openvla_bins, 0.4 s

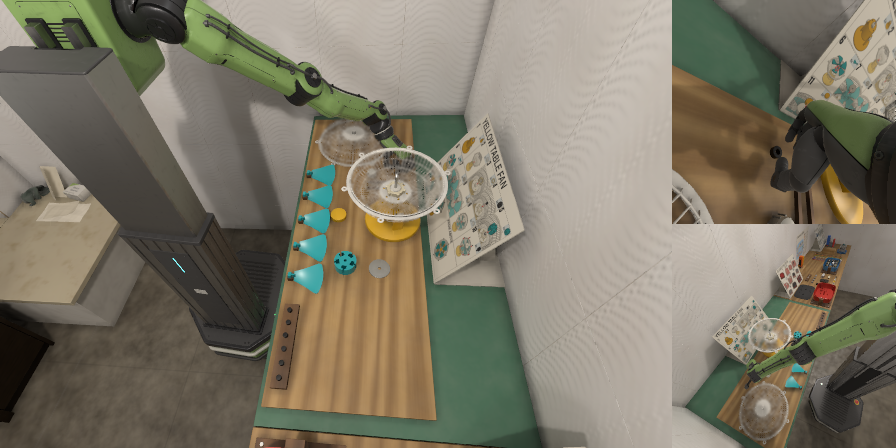R 215 -185 1213, -4 76 65, 89 32 -31, 15, tips 17 26 106, 17 69 108, 6 43 75, -10 40 66. Base. Camera 887, -7 -61 -79

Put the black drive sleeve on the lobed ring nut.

130 136 138 126 104 97 41 128 128 128 128 128 128 128 128 128 128 128 128 128 128 128
